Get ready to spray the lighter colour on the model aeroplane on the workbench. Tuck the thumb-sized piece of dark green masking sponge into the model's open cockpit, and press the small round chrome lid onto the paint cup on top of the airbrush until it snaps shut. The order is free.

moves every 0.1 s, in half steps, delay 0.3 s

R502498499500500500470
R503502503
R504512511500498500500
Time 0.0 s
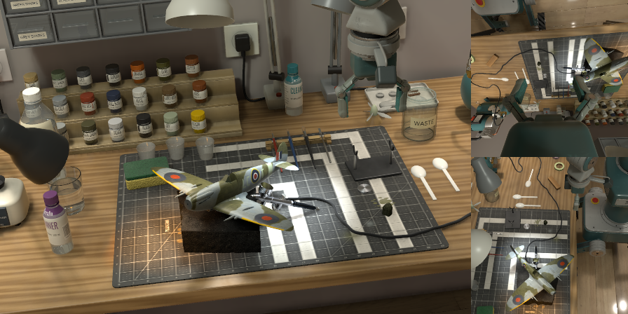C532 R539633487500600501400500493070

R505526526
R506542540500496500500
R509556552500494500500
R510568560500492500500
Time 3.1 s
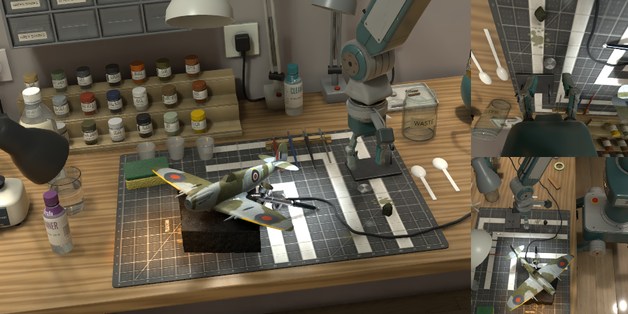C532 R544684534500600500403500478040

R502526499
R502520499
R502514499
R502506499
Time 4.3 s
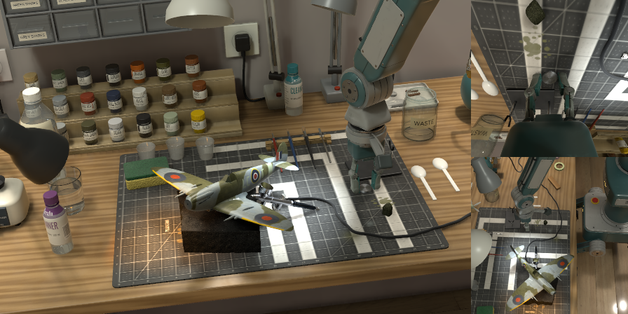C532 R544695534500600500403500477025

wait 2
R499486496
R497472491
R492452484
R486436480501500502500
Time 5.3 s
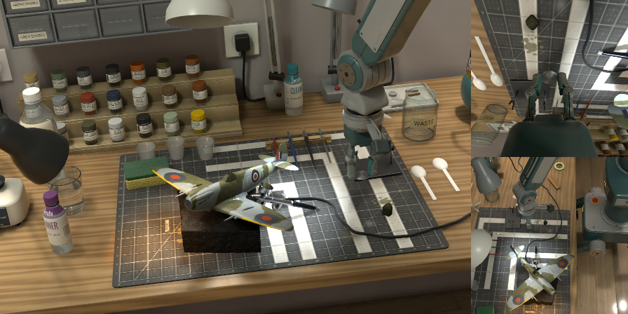C532 R540681530499600500403499477025

R409470467497494531500
R408482470495494534500
R414488474495492532500
R428492479495494527500
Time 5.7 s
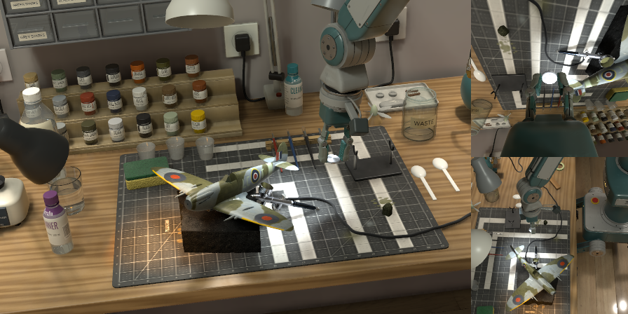C532 R524671522482598497405482474025

R450494486497496520500
R469496490499498513500
R485496495
hold
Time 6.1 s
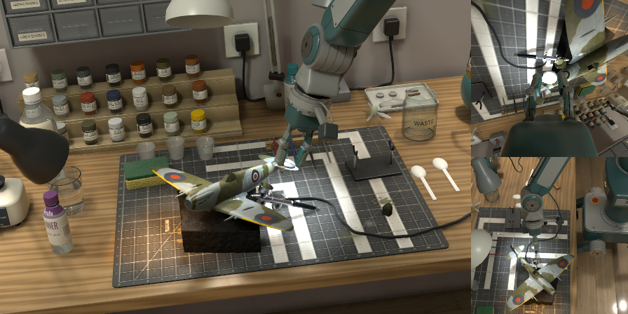C532 R508669518464593493412464470025

hold
hold
hold
R495506498
R490518497500498500500
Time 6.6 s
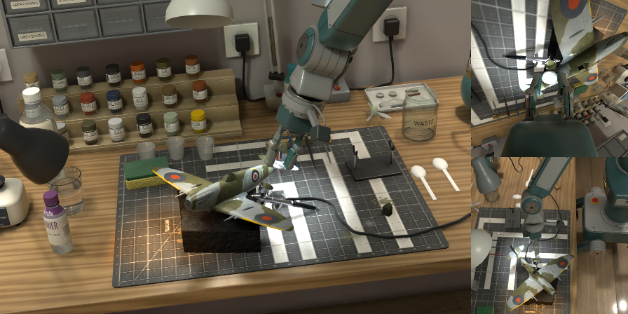C532 R506669518462592492413461470025

R488526496
R488526496
R490522495500500500500
R492516496
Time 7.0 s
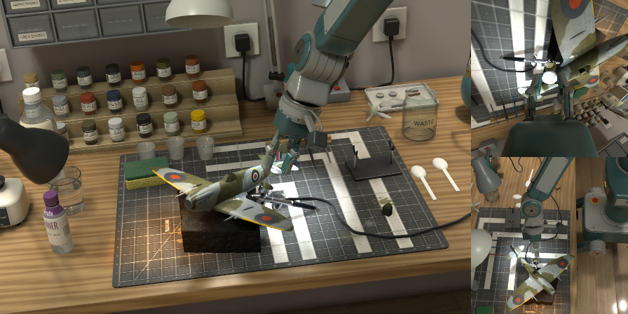C532 R504673517462592492413461470025

R495510498
R497504497
R499502498
R501502497
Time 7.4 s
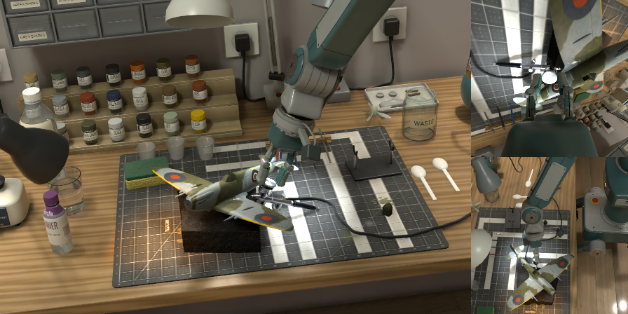C532 R501677517462592492413461470025

R499502498500500496500
R499502498501500491500
R499506498503500490500
R501510497503500490500
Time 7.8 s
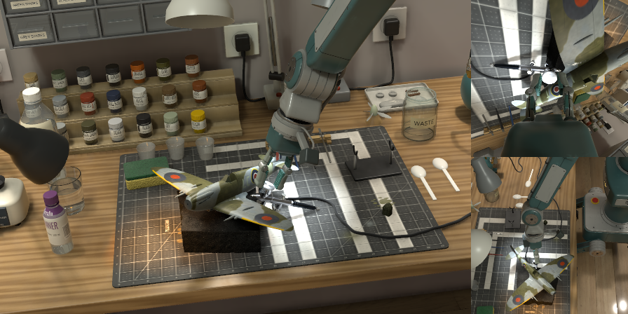C532 R501678517463593492412462470025

R501518497
R503524497
R505530496
R502532495
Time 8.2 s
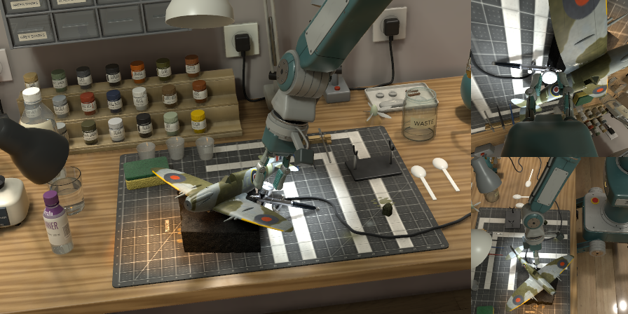C532 R500679517468594493411467469025

R502536495
hold
R500526496
R500514496
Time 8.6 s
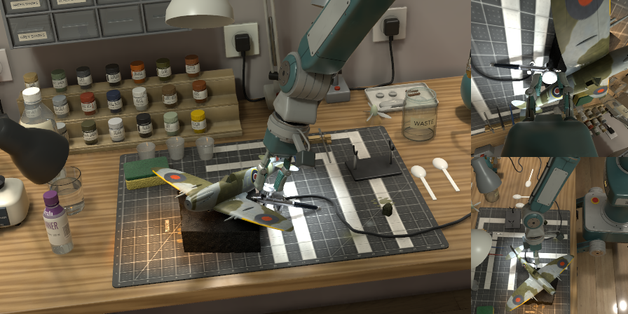C532 R501679517467594493411466469025

R500504496497500499500
R500496496497500503500
R500490496
R501488497
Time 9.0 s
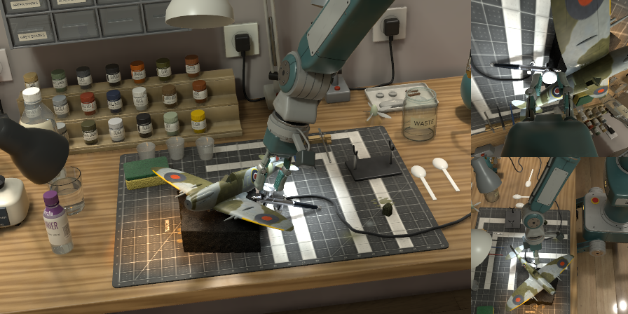C532 R501679517467594493411466469025

R502490499
R502492499
hold
hold
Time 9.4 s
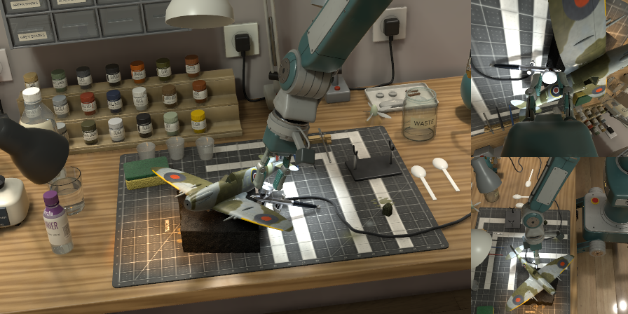C532 R500678517466594492411465470024

hold
hold
hold
hold
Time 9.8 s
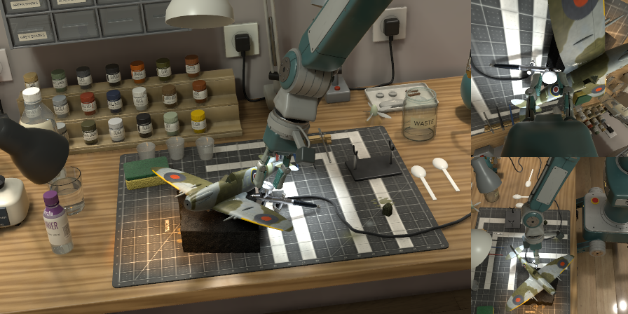C532 R501678517466594492411465470024

hold
hold
R502500499503500501500
R501504497503502501511
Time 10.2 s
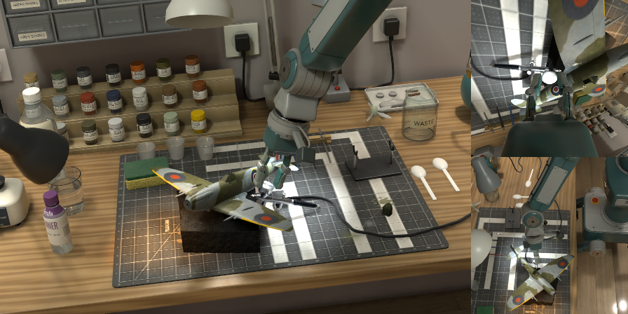C532 R501678517466594492411465470024

R501504497
R501500497502500499500
hold
hold
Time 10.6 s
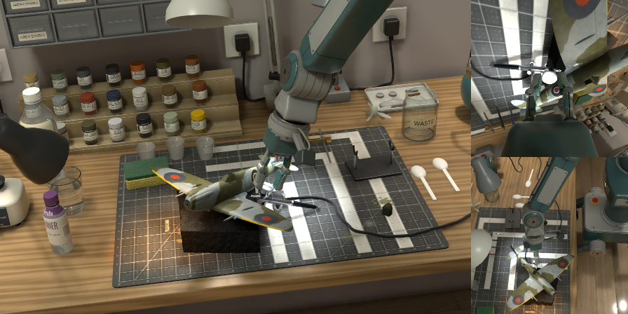C532 R500679517465594493411465470030

hold
hold
R508486499
R513472501
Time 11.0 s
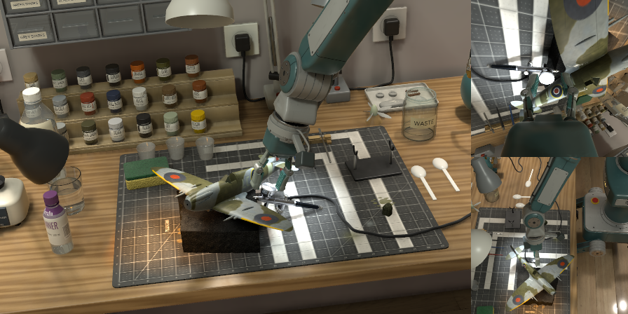C532 R500679517466594494411465470035

R523452504500502500500
R532440505499506498495
R546454502498516494500
R552476498497526491500
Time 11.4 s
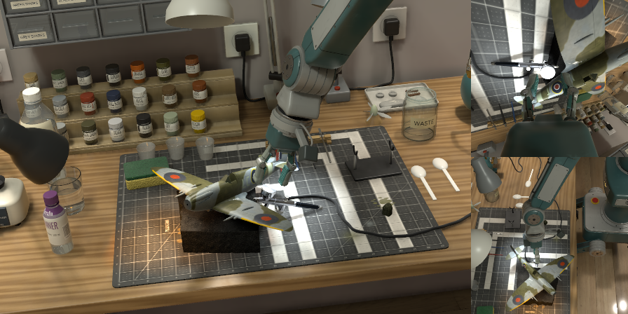C532 R503674517465594494411465470036

R554492497496532489500
R554498497496532489500
R552500496496532489500
R551502494496534489500
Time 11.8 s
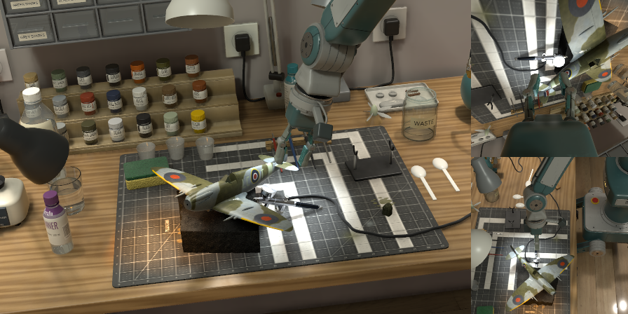C532 R514668517470595498405470487031

R554502495497534486500
R554500495497532486500
R552500496496532489500
R552502496496534489500
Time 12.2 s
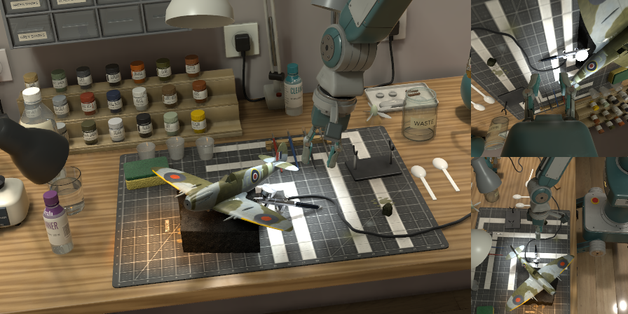C532 R525669517479598501403479512031

R554506495496534489500
R554512495496532489500
R553520493495532487500
R551528494497532486500
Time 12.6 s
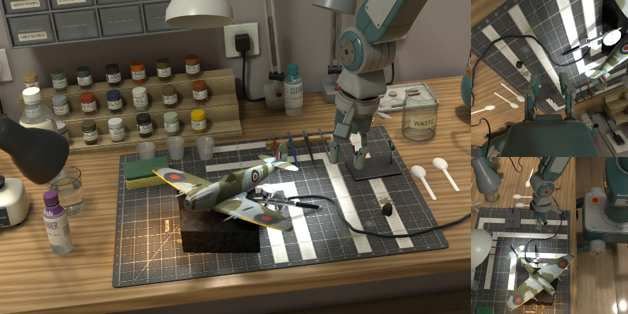C532 R536670516487599502408487537031

R545532496498530488500
R539530496497524492500
R528520496498518494500
R519512495499512496500
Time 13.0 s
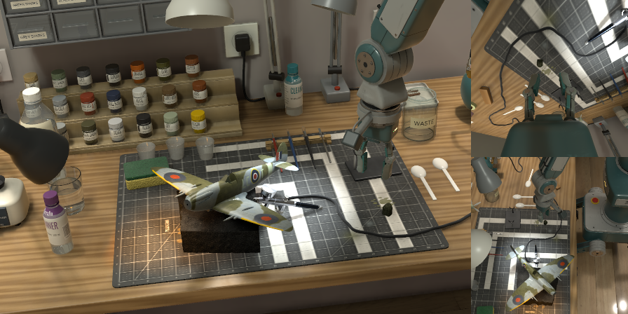C532 R547677515497600501419497558031

R509504497
hold
hold
hold
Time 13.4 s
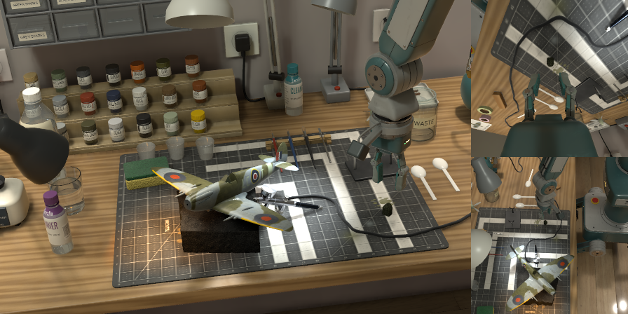C532 R551680515500600500425500566031

R500506500
R500516500500502500500
R499524498
R499530496502502499500
